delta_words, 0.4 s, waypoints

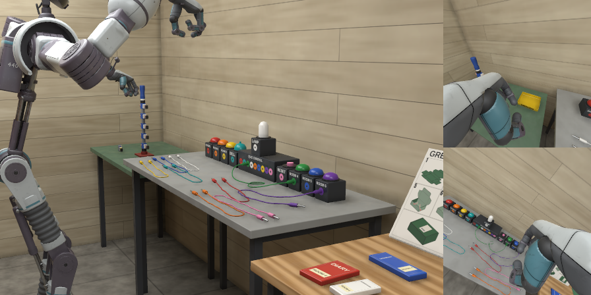R -116 -39 1999, 0 100 0, 89 0 45, 10, tips 24 37 133, 26 80 135, 9 54 93. L -473 250 2997, 43 88 -18, -39 0 -92, 10, tips 25 -36 133, 26 -80 136, 8 -54 93. Base. Camera 553, 0 17 98, 100 1 0

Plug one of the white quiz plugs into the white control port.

R right 0 tipaway 0 close 1t500500500i500500500m499500500 L near 1t500500501i500500500m500500500 B500526500
